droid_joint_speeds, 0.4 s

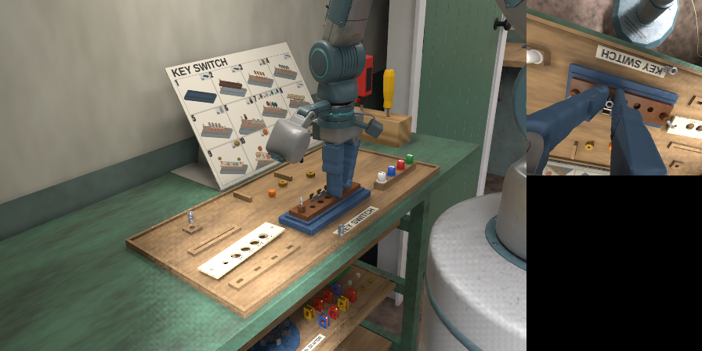R joints -6 32 127 1 21 -18, 450 46 51, -1 0 -100, -39 92 1, 11. Torso joints 219. Camera -243 485 442, 85 -35 -40, -41 -91 -6

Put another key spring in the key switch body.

[0.00, 0.00, 0.00, 0.00, 0.00, 0.00, 0.71, 0.000]
